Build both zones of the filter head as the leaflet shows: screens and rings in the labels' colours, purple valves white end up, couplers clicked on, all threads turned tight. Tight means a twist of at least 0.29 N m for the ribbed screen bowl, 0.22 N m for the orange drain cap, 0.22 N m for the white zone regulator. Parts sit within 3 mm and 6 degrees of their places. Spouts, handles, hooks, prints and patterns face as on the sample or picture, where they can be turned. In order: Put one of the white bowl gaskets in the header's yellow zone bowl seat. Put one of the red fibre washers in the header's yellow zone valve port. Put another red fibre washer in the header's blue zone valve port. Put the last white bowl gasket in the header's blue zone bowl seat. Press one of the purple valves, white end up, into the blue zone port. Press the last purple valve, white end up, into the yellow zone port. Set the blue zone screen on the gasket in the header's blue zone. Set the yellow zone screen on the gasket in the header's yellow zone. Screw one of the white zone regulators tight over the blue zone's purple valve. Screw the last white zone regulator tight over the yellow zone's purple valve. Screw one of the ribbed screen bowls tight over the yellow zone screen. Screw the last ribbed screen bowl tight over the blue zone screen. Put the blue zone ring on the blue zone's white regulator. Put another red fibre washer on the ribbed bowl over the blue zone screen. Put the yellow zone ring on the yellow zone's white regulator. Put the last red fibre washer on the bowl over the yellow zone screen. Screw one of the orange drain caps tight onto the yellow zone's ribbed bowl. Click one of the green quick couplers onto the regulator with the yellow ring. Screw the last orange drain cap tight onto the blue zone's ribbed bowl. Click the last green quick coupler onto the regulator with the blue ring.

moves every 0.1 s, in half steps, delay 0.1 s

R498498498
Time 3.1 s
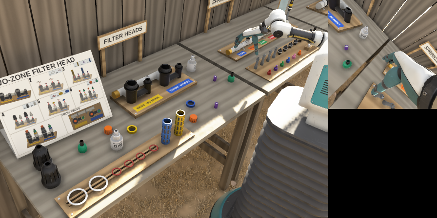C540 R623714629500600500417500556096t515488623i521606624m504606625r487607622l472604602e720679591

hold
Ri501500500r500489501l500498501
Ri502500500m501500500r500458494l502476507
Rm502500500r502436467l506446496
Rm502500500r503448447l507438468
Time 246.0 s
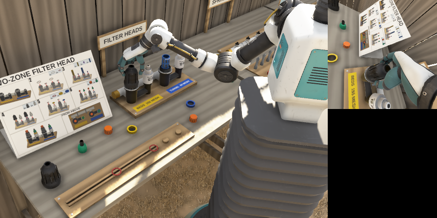C540 R482706549500600502402500479057t515511625i524583625m506583625r490540566l478539560e578680530

R502494500498394500500
R504494499498396500500
R503494497498410500500
R503494497498432498500
R504496499500444500500
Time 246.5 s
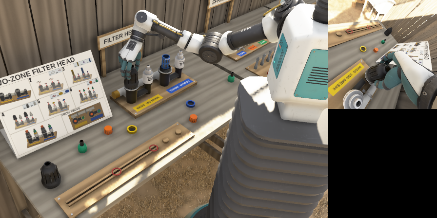C540 R482706549499600500456499410057t515511625i524583625m506583625r490540566l478539560e562664538

R502494498500446500500
R503494497500462500500
hold
R505498497
R503496497502500500500
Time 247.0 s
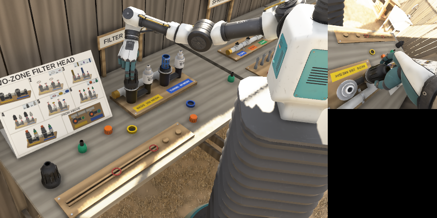C540 R481706550499600499486499401057t515511625i524583625m506583625r490540566l478539560e550650536

R503496497
hold
Rt500502500i500497500
R503496497500504500500t500505500i500495500
R501496496500508500500i500495500
R502496498500512500500t500504500i499500500
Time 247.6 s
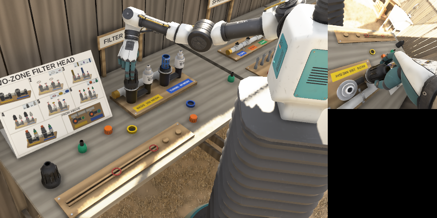C540 R482706549499600500486500401054t515513625i524581625m506583625r490540566l478539560e550650536

R503496497500514500500t500501500i499499500m500499500
R503496497500530502500t501512498i499493499m500493498r500501499l500500498
R503498497500552502500t503523495i499487498m500488497r500500497l501500497
R503496497500564500500t504530493i499484498m500486497
R503496497500576500500r500500497l501501497
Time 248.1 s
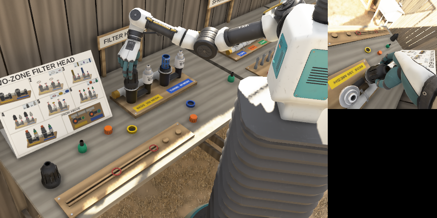C540 R481706549499600500462500408048t514516624i524579625m506580625r490540565l479539558e559660538

R501496496500592500500t504529493i498482497m499485497r500500497
R501498496500604500500l500500498
R501498496500606500500r500500497l500500498
R502498498500608500500t504530492l500500498
R500498498500610500500
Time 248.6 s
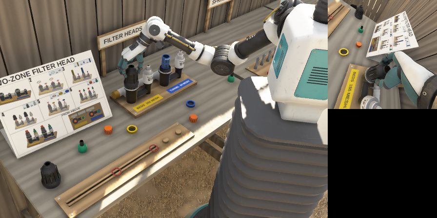C540 R481706549500600500406500467047t514517624i524579625m506579625r491540560l479540555e576677534

R500498498502610500500r500501498l500501498
R500498498502610500500
R500498500502610498500
R500498500502610498500r499501499l500501499
R502498500502610500500
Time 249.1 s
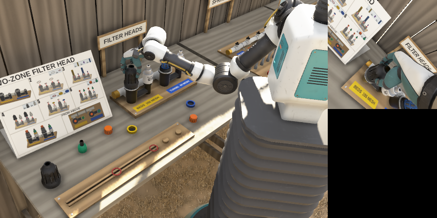C540 R481706549500600500422500563047t515517624i524579625m506579625r491541558l479541552e573682512

R502498500502608500500
R502498502502608500500t502530492m500487497r500501499
R502498502502604500500
R502496500500594500500
R504496501500576500500
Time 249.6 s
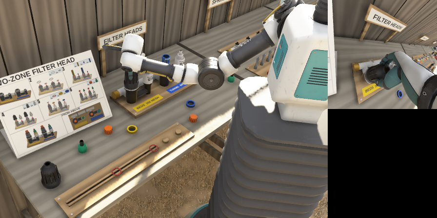C540 R481706549501600500510500600047t515516624i524578625m506578625r490542556l478542551e556669504

R504496501500558500500
R504496499500550500500
R504496499500548500500
R504496499500534500500
hold
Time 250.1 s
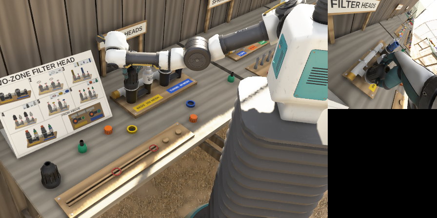C540 R481706549501600500562499579047t515516624i524578625m506578625r490542556l478542551e542650507

hold
R504496499498490500500t502528493i499486497m500489497
R504496499498478500500t501513498i499494499m500495499
R504496499500458500500t500499500i500501500m500501500
R504498499500440500500t500498500i500503500m500503500
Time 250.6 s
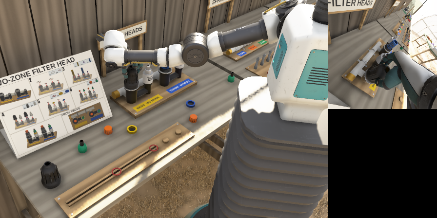C540 R481706549501600499561500579048t515515624i524578625m506578625r490542556l478542551e542650507

R503496497500430502500t499496500i500505500m500505500
R503498497500418502500t499496500i500505500m500505500r500498502l500499502
R502498498500406500500i500502500m500502500r500498506l500499503
R502498498500396500500t500499500l500499503
R502496498500390500500t500501500l501499505
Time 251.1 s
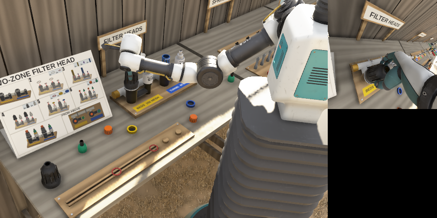C540 R481706549501600500498500600059t515510625i524583625m506583625r490541559l478541553e558672504

R503496497500392502500r500500502
R503496497500390502500r500500502l501499504
R503498497500390500500m501500500r500500502
R502496498500388500500r500500502
R502496498500390500500r500500502l500500501
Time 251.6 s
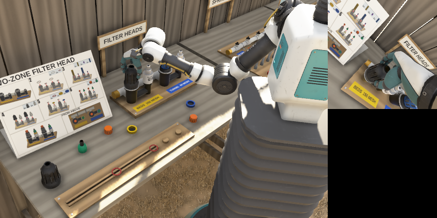C540 R481706549501600501414500551057t515511625i524583625m506583625r490540564l479539559e575683515

R502496498498390500500
R502496498498390500500
R502496500498390500500
R502496500498392498500
R502494500498394498500
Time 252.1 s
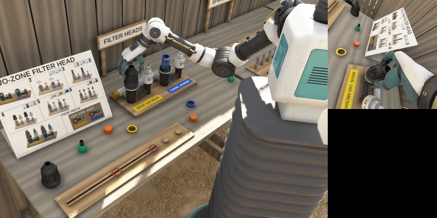C540 R481706549500600502411501454057t515511625i524583625m507583625r490540566l479539560e575675535

R502494498498408500500
R503494497498430500500
R503494497498442500500
R503494497500448500500
R503496497500458500500
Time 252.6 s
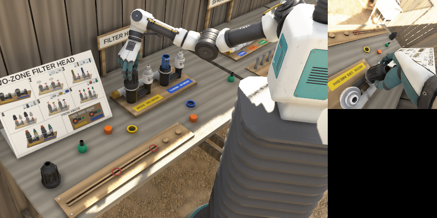C540 R481706549499600500468500405057t515511625i524583625m507583625r490540566l479539560e557658537

hold
R503494497500494500500
hold
hold
R503496497502500500500
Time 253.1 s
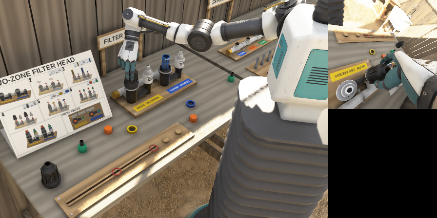C540 R481706549499600499487499401057t515511625i524583625m507583625r490540566l479539560e550650536

Rt500505500i500495500m500495500
R501496496500504500500
R502496498500510500500i500495500m500495500
R504496499500514500500t500499500i500495500m499500500
R504496499500516500500t501509499i499496500m499495499r500500499l500500499
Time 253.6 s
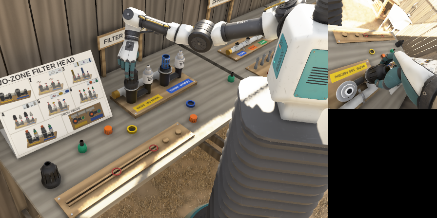C540 R481706549499600500483500401051t515514625i524579625m507580625r490540566l479539560e551651536

R504496499500534500500t502521497i499491499m499490498r500500497l500500497
R502498500502556500500t503530493i498485497m500485496
R502496498500568502500t502528493m500485496r500500497l501501497
R502498498500578502500t502529493i498482497m500482496r500500497l501501498
R502498498500592500500l501501498
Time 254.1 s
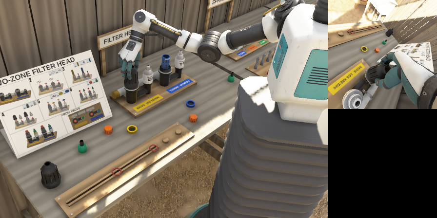C540 R481706549499600500448500415046t515517624i524578625m506579625r490540563l479540557e563664538

R502498498500604500500m499483496r500500497l500500498
R502498498500608500500t502529492l500500498
R502498500502610500500r500501497l500500498
R500498500502610500500
R500498500502612500500l500501498
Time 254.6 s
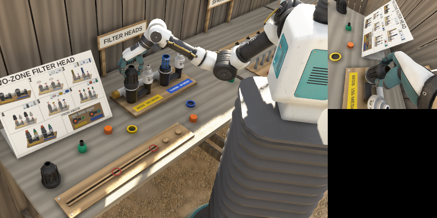C540 R481706549500600500400500490046t515517624i525577626m506579625r490540559l479540553e578680529

R502498500502610500500
R502498502502608500500r499501499
R502498502502608498500
R504498501502610498500
R504498501502612500500t501530492r500501499
